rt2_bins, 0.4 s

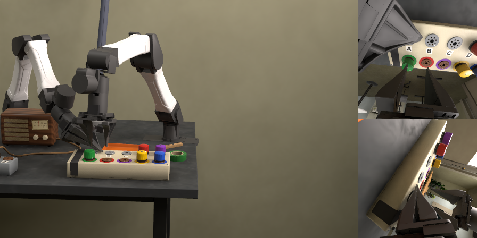R 415 136 59, 55 72 -41, -12 56 82, 0. L 473 151 99, 22 -1 -97, -3 100 -2, 44. Camera 2119 641 618, -96 -15 -25, -16 99 2

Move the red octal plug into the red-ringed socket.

0 128 128 128 128 128 128 255 97 181 132 128 135 198 104
